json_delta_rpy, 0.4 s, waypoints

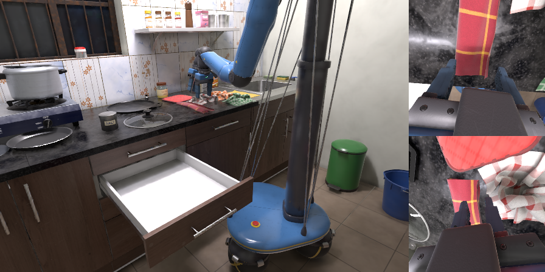R 538 -300 889, 26 20 -94, -52 -79 -31, 29. L 417 -137 891, 10 -9 -99, -64 -77 0, 69. Base. Camera 61 1174 1182, 25 -90 -37, -97 -25 -4

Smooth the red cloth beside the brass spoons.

{"right": {"position": {"x": -9.8, "y": -2.2, "z": 3.9}, "rotation": {"roll": -3.1, "pitch": -7.7, "yaw": 15.4}, "grip": 0.20}, "left": {"position": {"x": 13.3, "y": -5.9, "z": -6.4}, "rotation": {"roll": 0.8, "pitch": 1.2, "yaw": 0.0}, "grip": 0.69}, "base": {"forward": -0.1, "left": 0.0, "turn_left": 0.0}}
